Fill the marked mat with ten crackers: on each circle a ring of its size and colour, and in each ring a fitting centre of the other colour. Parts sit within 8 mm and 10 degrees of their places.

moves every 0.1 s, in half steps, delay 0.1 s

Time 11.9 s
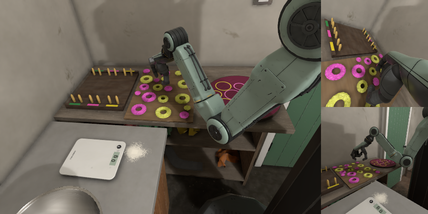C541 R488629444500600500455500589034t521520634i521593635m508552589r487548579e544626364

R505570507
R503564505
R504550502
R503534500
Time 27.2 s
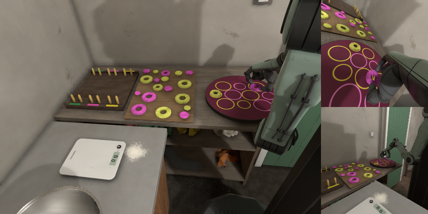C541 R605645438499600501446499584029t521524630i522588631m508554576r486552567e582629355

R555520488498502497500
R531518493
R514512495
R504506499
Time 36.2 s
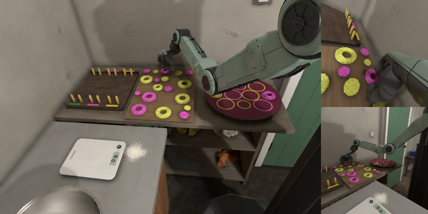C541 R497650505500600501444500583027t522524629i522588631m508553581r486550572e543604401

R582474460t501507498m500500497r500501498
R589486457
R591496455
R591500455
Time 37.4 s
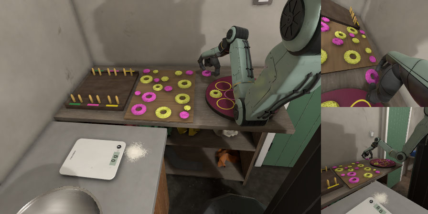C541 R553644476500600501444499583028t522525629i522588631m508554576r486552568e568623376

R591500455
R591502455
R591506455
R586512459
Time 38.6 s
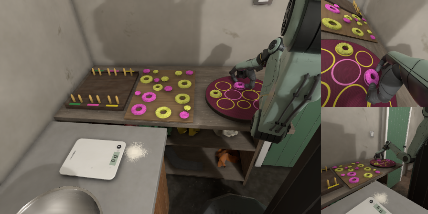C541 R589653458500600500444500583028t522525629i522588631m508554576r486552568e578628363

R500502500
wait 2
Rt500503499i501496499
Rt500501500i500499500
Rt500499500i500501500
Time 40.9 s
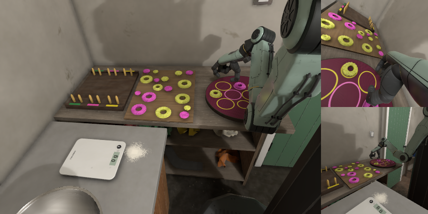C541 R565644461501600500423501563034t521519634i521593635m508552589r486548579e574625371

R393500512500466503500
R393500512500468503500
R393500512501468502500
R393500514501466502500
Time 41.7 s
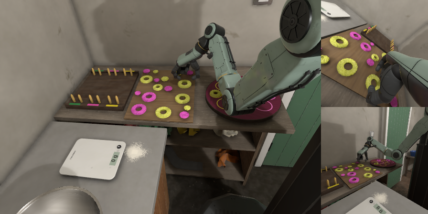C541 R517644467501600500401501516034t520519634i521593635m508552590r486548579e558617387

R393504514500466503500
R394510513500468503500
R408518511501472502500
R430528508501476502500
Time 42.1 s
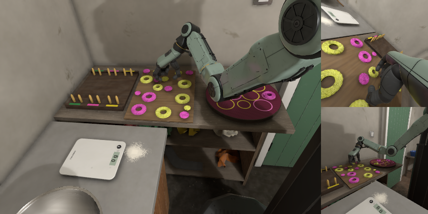C541 R493645470500600499400500490034t520519634i521593635m508552590r486548579e546608398

R457530506501482502500
R483526504501490502500
R497516502503496500500
R500506500503498500500
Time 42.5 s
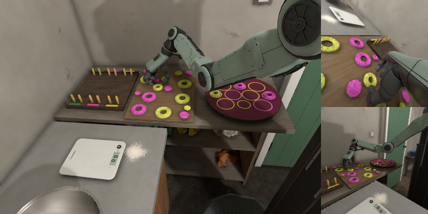C541 R483651471500600499403500476034t520519634i521593635m508552590r486548579e539601403

hold
hold
hold
R501512502
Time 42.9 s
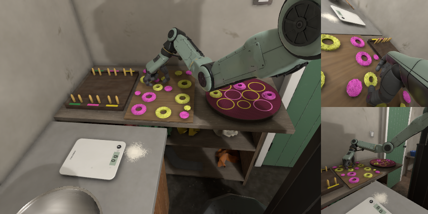C541 R482652471500600500403500475034t520519634i521593635m508552590r486548579e539601403

R501520502498502501500
R500520500
R500514500
R500510500
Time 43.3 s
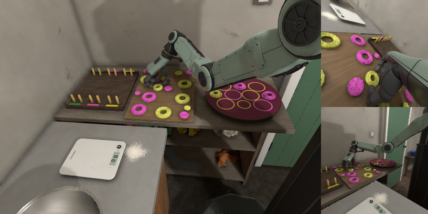C541 R483656471500600500403500476034t520519634i521593635m508552590r486548579e540601403

R500506500
hold
hold
Rt501504495i501497495
Rt502507495i502494495
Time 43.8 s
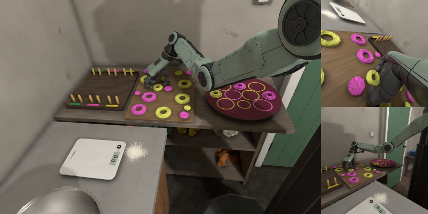C541 R483657472500600500403500476034t521520634i521592635m508552590r486548579e540601403

Rt501510496i501491496
Rt500500502i500500501
Rt499500502i499499501m500500498r500500499
Rt500501501i500499500m500500496r500500497
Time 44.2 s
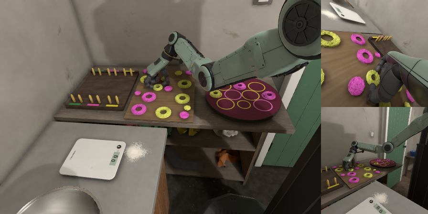C541 R483657472500600500403500476028t522524631i522588631m508552590r486548579e540601403

Rt500502499i500498499r500500496
Rm500500496
Rt501504496i501497498m500500496r500500497
Rt501504497r500501497
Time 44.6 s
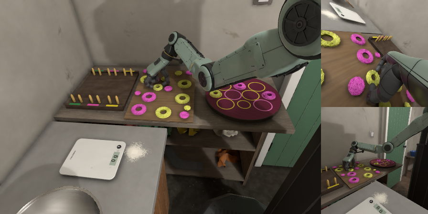C541 R482657472500600500403500476028t521524631i522588631m508552585r486548576e540601403

Rm500500497
R500496500i500496499r500501498
R499488498i501495499m500501498r500501498
R505474497500504500500t500504499i501494499m500501497r500501497
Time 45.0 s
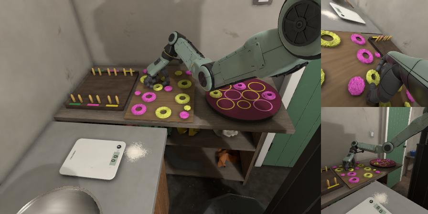C541 R483656472500600500403500476028t522524629i522589630m508553581r486550572e540601403

R513460494500510500500t500506498i501493498r500501497
R528456488500518500500m500500497r500501497
R547462477500522500500
R560472470500522500500
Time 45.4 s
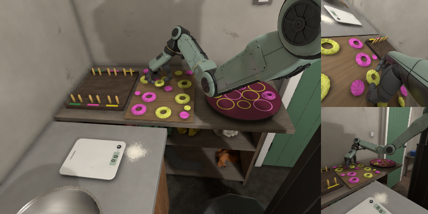C541 R487648469500600500401500486028t522524629i522589631m508553578r486551569e542605400

R573480465499526498500m500501498
R588490458497530500500
R594498453497532500500
R597500454499532498500
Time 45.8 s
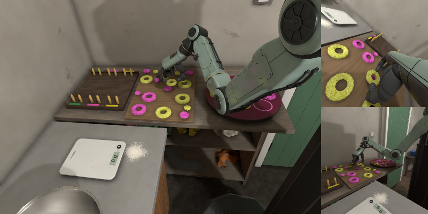C541 R504644461499600501400499507028t522524629i522589631m508554576r486551568e552616387

R595502455499532498500
R594502453497532500500
R594502453497532500500
R597502454499532498500
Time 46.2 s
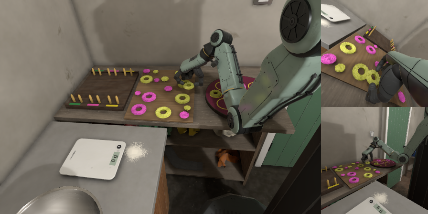C541 R525644450499600501405499532028t522524629i522589631m508554575r486551568e561625371

R595502455499532498500
R595502455499532498500
R595502455499532498500
R595502455498532497500
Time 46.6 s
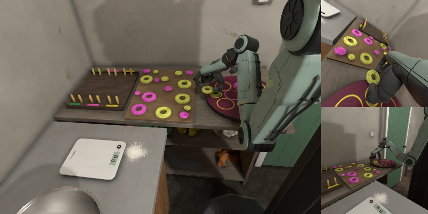C541 R546644440499600501416498554028t522524629i522589631m508554575r486551568e567630356

R595502455498532497500
R597502454499532498500
R595506455499532498500
R594512456498532497500
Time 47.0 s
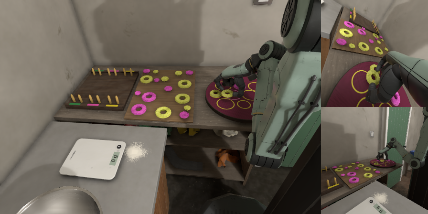C541 R567644430499600501432498573028t522524629i522589631m508554575r486551568e568632343

R577520463498526497500
R553528475499520498500
R530532486499514498500
R511530495
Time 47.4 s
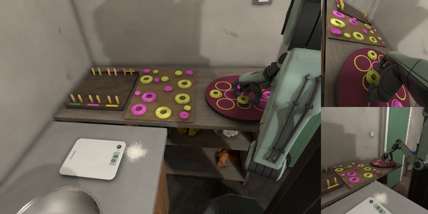C541 R582649423499600501447499584028t522524629i522589631m508554575r486551568e566633335

R503522500
R500518500
R500512500
R500506500
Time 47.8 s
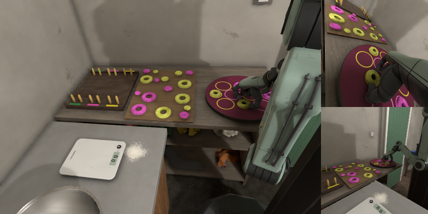C541 R583654423500600500448500585028t522524629i522589630m508554575r486551568e564633332

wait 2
Rt500504499i501495499
Rt500501500i500499500
Rt500499500i500501500
hold
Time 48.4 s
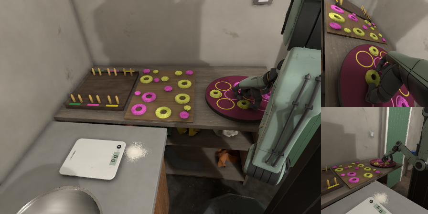C541 R583654423500600501448499585029t522524629i522589630m508554575r486551568e564633332

Rt500498500i500502502
hold
Rt499496503i498504506
Rt499497503i498504506
Rt499498503i499502504
Rt499499502i500501501m500499502r500499502
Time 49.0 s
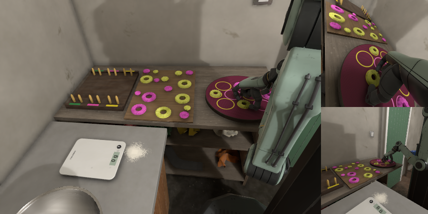C541 R583654423500600500447499585035t522520631i521593635m508554575r486551568e564633332

R501500502
R500490500
R500476500
R500464500i500500499m500499505r500499504
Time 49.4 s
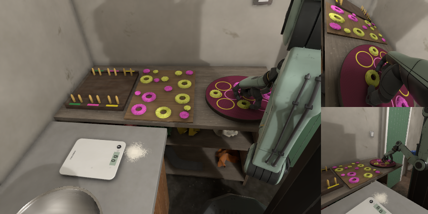C541 R583653423500600500447500585035t521519633i521593636m508553577r486550570e564633332

R500466500m500500507r500499506
R500482500i500499499m500500507r500499507
R500496500m500500507r500499505
Rt500501500r500499504
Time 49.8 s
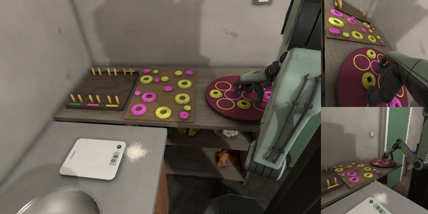C541 R583647423500600501448500585035t521519633i521593635m508553584r486549576e566633335

Rm500500504
R496498501t501503495i501498495m500500502
R487492502t502506495i502494495
R472490502t502509496i502492496
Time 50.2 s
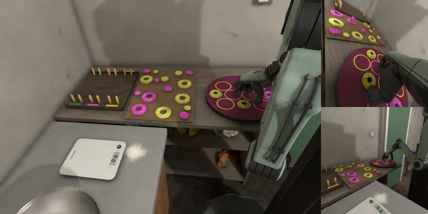C541 R582647423500600500448500585033t521520632i521592634m508553589r487548580e566633335

R449490504t501510499i501490499
R429492506t500508500i500495500
R410494507i500495500
R401498509t500495500
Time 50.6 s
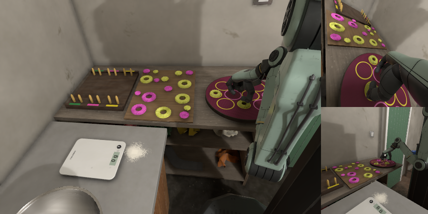C541 R572645424500600500448500585017t522531629i523582630m508552590r487548580e565633333

R398500508t500496499i501494499m500500498r500500499
R401500509t500498500i500499500m499500500r500501500
R401500509t500503500m500500501
R399500510t500504500m500500501r500500501
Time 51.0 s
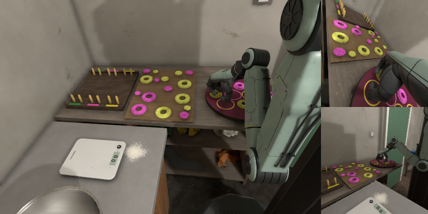C541 R550644426501600500448501585017t522529628i523577630m508552588r487548579e564633330

R398500508t500501500i500499500
R396498509i500501500
R395500510t500501500
R392500510t500502500i500501500
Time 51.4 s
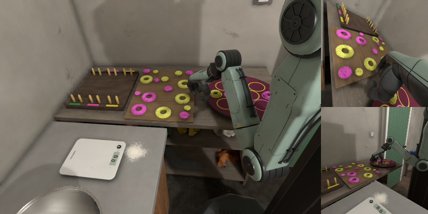C541 R527644428501600500448501585015t522532629i523578630m508552590r487548580e564633334

R390500511
R390500511
R389500510
R390498511
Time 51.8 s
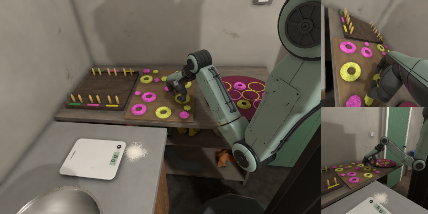C541 R503644430501600500448500585014t522533629i523579630m508552590r487548580e558632343

R390498511
R390500511
R392506510
R392514510
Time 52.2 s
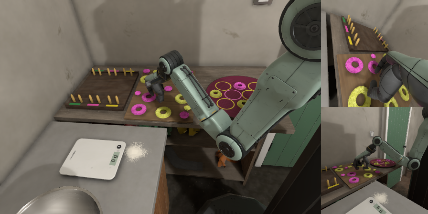C541 R479644432501600500448500585014t522533629i523579630m508552590r487548580e547630353

R411524509
R437534508
R463534504
R485524503
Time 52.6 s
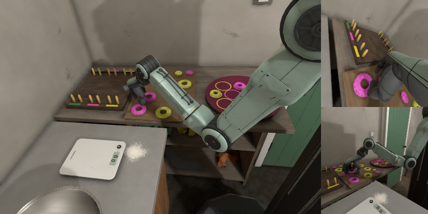C541 R459650434501600500448501585014t522533629i523579630m508552590r487548580e537626358

R497514502
hold
hold
hold
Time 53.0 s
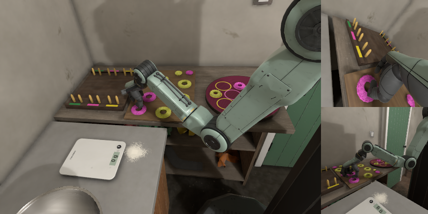C541 R457653434500600500448500585014t522533629i523579630m508552590r487548580e537626358

R502510499
R502518499
R500516500
R500512500
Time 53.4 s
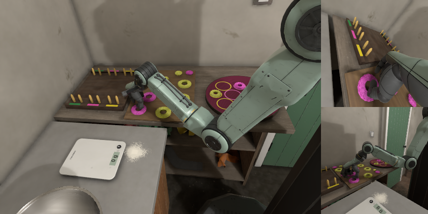C541 R457655434500600500448500585014t522533629i523579630m508552590r487548580e538626357

R500510500
R500506500
hold
hold
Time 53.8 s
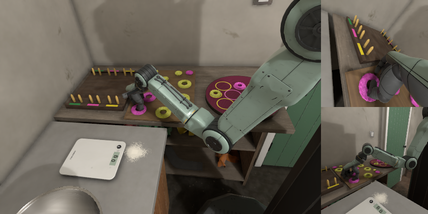C541 R457657434500600500448500585014t522533629i523579630m508552590r487548580e538627356

hold
Rt500503500i500497500
Rt500505500i500495500
hold
Ri501495500
Ri501495500
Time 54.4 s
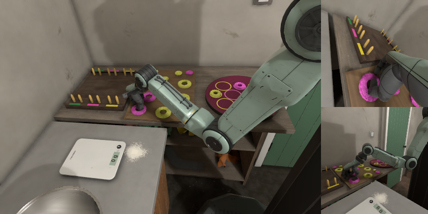C541 R457657434500600500448500585007t522538629i524575630m508552589r487548580e538627356

Rt500497500i500498500
Rt500499499i500499499m500500499r500500499
Rt501502498i500498498m500500497r500500496
Rt501505498i501496498m500500496
